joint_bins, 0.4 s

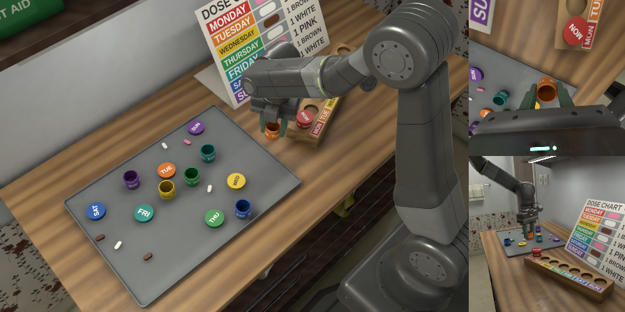R joints -6 33 91 1 56 -114, 529 -17 949, 0 1 -100, -87 -49 0, 38. Torso joints 451. Base. Camera 45 540 1856, 44 -39 -81, -68 -74 -2

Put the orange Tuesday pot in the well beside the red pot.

170 136 114 127 134 107 66 128 128 128 128
